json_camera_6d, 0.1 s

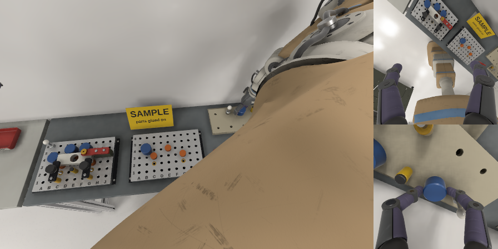R 256 -71 823, -9 38 92, -81 51 -29, 41, tips 0 -31 146, 0 27 147. L -345 -15 233, 0 50 87, 66 -65 38, 126, tips 0 75 146, 0 -74 147. Base. Head -49 60. Camera 722, 0 -50 -87
{"right": {"position": [0.256, -0.071, 0.823], "rotation": [0.580, 0.771, -0.262, -0.809, 0.510, -0.291], "gripper": 0.041, "thumb": [0.000, -0.031, 0.146], "index": [0.000, 0.027, 0.147]}, "left": {"position": [-0.345, -0.015, 0.233], "rotation": [-0.752, -0.571, 0.329, 0.659, -0.652, 0.375], "gripper": 0.126, "thumb": [0.000, 0.075, 0.146], "index": [0.000, -0.074, 0.147]}, "base": [0.000, 0.000, 0.000], "head": [-0.852, 1.049]}

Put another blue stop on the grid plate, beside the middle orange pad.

{"right": {"position": [0.257, -0.071, 0.823], "rotation": [0.580, 0.771, -0.262, -0.810, 0.510, -0.291], "gripper": 0.024, "thumb": [0.000, -0.017, 0.143], "index": [0.000, 0.013, 0.143]}, "left": {"position": [-0.345, -0.015, 0.233], "rotation": [-0.752, -0.572, 0.328, 0.659, -0.652, 0.374], "gripper": 0.126, "thumb": [0.000, 0.075, 0.146], "index": [0.000, -0.074, 0.147]}, "base": [0.000, 0.000, 0.000], "head": [-0.851, 1.048]}
